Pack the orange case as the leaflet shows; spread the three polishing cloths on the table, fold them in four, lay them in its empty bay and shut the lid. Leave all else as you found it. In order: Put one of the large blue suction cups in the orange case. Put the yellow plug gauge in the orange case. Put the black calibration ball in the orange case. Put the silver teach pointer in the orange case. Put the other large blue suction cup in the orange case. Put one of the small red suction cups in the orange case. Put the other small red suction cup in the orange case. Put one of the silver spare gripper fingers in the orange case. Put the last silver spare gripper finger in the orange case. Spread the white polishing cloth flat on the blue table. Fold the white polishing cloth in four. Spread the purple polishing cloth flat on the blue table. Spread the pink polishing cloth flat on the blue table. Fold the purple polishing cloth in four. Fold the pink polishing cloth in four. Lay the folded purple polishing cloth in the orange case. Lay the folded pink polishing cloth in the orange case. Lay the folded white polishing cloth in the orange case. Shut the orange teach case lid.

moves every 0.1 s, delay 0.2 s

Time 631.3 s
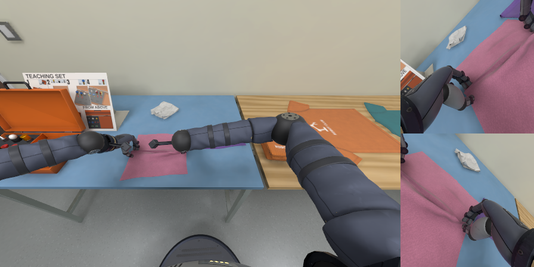C546 R477633348500600501489499599000t516542622i523557624m507557623r490543556l478542551e560570321 L418633346500600502485502401023t515471624i524433626m506433625r490460565l478461558e365558263 E497546

Lt500499500r500500497l500500498
Lt500503501i500500501m500499501l500500498
Lt499505502i500499501r500500497l500500498
Lt499505502r499499498l500499498
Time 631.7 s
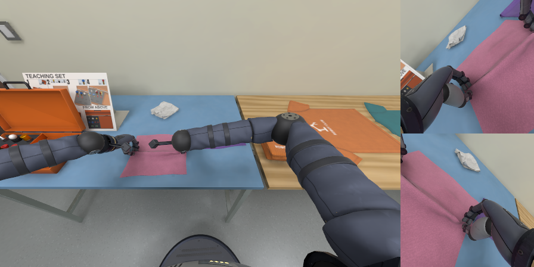C546 R477633348500600501489499599000t516542622i523557624m507557623r490543556l478542551e560570321 L418633346500600502485502401005t516459621i523438624m506439623r490459561l479460555e365558263 E497546

Li501499501m500499501r499499499l500499500
Lt500503501r500499501l500500501
Lt500502501r500500503l500501503
Lt500497499i500502499m500502499
Lt501492498i499504499m500505499r500500499l501500500
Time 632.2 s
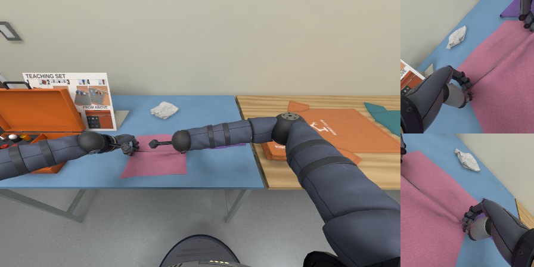C546 R477633348500600501489499599000t516542622i523557624m507557623r490543556l478542551e560570321 L418633346500600502485502401010t515463623i523438625m506438624r490459559l478459554e365558263 E497546

Lt501490497i499505499l501499498
Lm500504499
Lt500495498i500504499m500503499r500499497l500499498
Lt500494498m500503499l500500498
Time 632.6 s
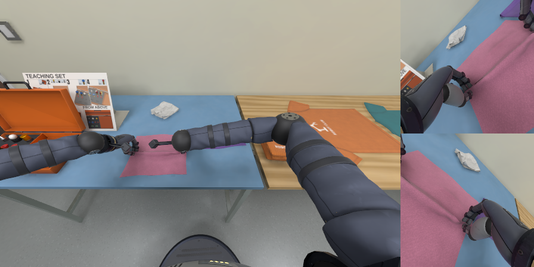C546 R477633348500600501489499599000t516542622i523557624m507557623r490543556l478542551e560570321 L418633346500600502485502401002t516458622i523441624m506442624r490459560l479460554e365558263 E497546

Ll500500498
Lr499499498l500499498
Li499504499m500503499
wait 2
R500499500 L500500500
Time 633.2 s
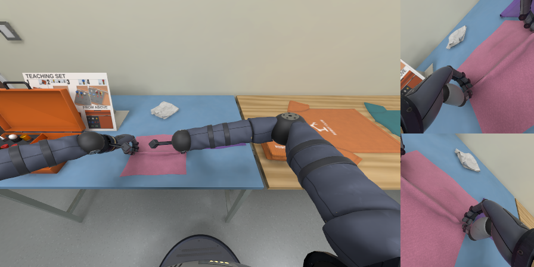C546 R477633348500600501489499599000t516542622i523557624m507557623r490543556l478542551e560570321 L418633346500600502485502401000t516458622i523442624m506443624r489457556l478458551e365558263 E497546

R500497500 L500498500
R500494501 L500494500
R500491500 L500490500m499504499
R499487499 L499486499
R499484498 L498484498t501493498
